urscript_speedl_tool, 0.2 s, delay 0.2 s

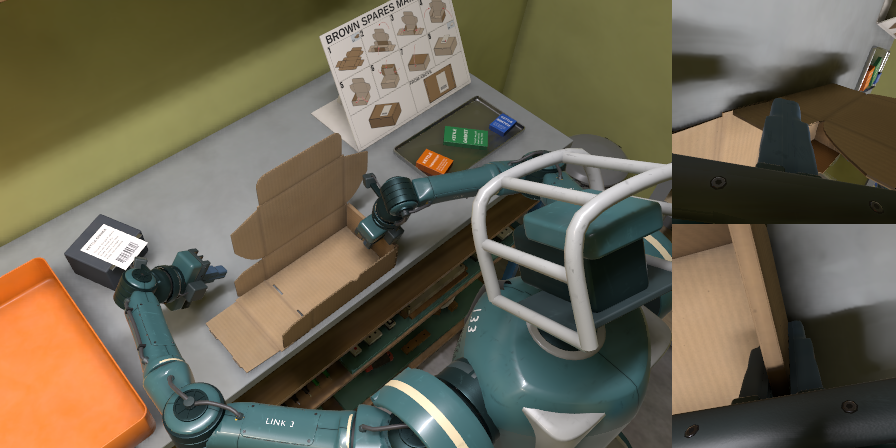R 86 1107 824, -19 96 20, 76 1 65, 9. L -228 1051 703, 54 60 59, 46 -80 40, 0. Base. Camera 1131, 0 79 62, 100 -1 0

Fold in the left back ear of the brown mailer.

speedl(in_tool([0.000, 0.000, 0.000, 0.00, 0.00, 0.00]), a=5) # right
rq_move(241) # right
speedl(in_tool([-0.152, 0.008, -0.012, 0.35, 0.41, 0.06]), a=5) # left
rq_move(255) # left
set_base([0.000, 0.000, 0.00])
